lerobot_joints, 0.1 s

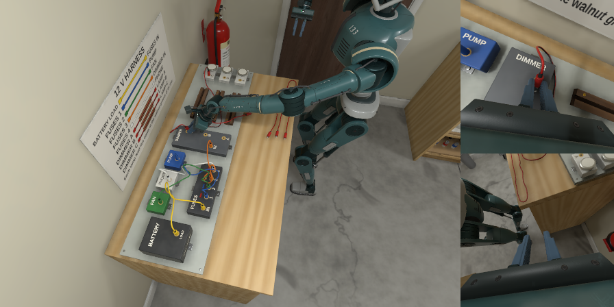R joints 47 98 -62 127 122 -57 111, 304 -278 147, 5 62 -79, 100 -9 -1, 26. L joints 84 38 -111 47 85 -36 31, 705 405 58, 58 11 -81, 19 -98 0, 13. Torso joints 449. Base. Camera 378 1076 1019, 11 -52 -85, -98 -22 1
{"right_j1.pos": 47.3, "right_j2.pos": 97.9, "right_j3.pos": -62.2, "right_j4.pos": 127.1, "right_j5.pos": 122.5, "right_j6.pos": -56.8, "right_j7.pos": 111.0, "right_grip.pos": 24, "left_j1.pos": 83.9, "left_j2.pos": 37.5, "left_j3.pos": -111.1, "left_j4.pos": 47.2, "left_j5.pos": 85.4, "left_j6.pos": -35.7, "left_j7.pos": 30.6, "left_grip.pos": 12, "t1.pos": 449.5, "forward.pos": 0.0, "left.pos": 0.0, "turn_left.pos": 0.0}

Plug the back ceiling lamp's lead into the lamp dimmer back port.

{"right_j1.pos": 47.4, "right_j2.pos": 97.5, "right_j3.pos": -61.9, "right_j4.pos": 127.0, "right_j5.pos": 122.2, "right_j6.pos": -57.1, "right_j7.pos": 111.5, "right_grip.pos": 24, "left_j1.pos": 82.0, "left_j2.pos": 36.7, "left_j3.pos": -110.5, "left_j4.pos": 45.3, "left_j5.pos": 86.6, "left_j6.pos": -34.9, "left_j7.pos": 28.5, "left_grip.pos": 3, "t1.pos": 448.8, "forward.pos": 0.0, "left.pos": 0.0, "turn_left.pos": 0.0}
